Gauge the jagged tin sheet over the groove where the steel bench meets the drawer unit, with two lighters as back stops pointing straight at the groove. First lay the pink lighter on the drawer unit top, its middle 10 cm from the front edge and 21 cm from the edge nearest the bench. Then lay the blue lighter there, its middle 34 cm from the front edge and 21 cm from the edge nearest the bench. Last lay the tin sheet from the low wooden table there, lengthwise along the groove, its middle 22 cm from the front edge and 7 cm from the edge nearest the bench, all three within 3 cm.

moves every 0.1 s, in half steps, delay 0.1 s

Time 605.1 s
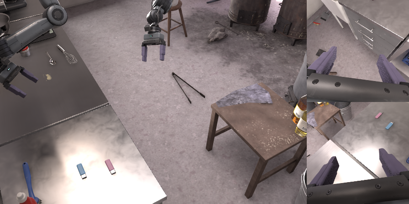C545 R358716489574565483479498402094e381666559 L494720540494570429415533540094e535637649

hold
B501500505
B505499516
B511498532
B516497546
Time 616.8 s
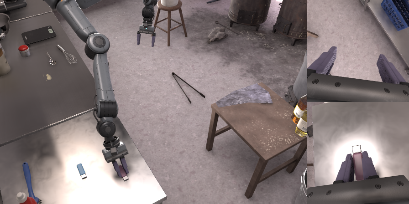C545 R462774413528582450413500451023e435679513 L479784670488590459404500528094e509653724

hold
hold
hold
Re495512506
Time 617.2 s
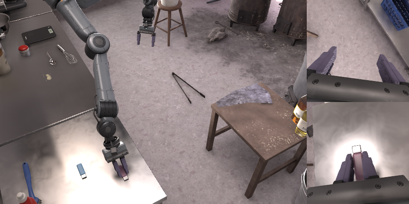C545 R462774413528582450413500451023e435679513 L479784671488590459404500528094e509653724

Re490520511
Re490520511
R500500500e492520512
R498490499e498516514
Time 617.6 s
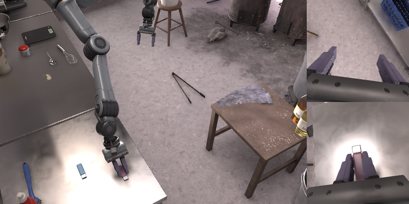C545 R462774413528582450413500451023e433683516 L479784670488590459404500528094e509653724

R497478501500498500500e509506518
R499462506500492500500e519502525
R499450513500482500500
R497460521500464500500
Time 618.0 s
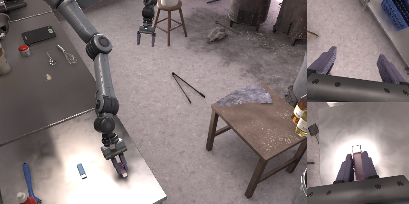C545 R461768414531582451415500447023e436684520 L479784670488590459404500528094e509653724

R494478526500446500500
R491490533500436500500
R491496538500432500500
R490500540500432500500
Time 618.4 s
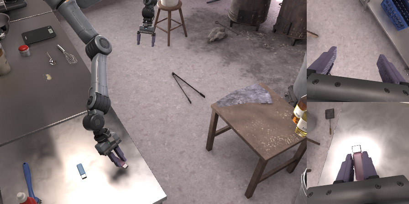C545 R460763422549582471450499413023e432689522 L479784671488590459404500528094e509653724

R488500541501432498500
R488500541503432499500
R485500542502432501500
R485500542500432500500
